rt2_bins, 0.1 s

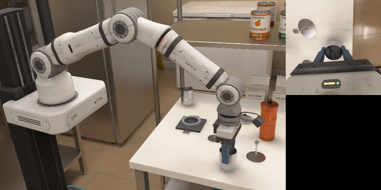R 757 14 50, -1 0 -100, 0 -100 0, 53. Camera 1002 -854 689, -48 77 -42, 86 50 -8

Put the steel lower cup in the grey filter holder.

0 126 130 139 128 128 128 167
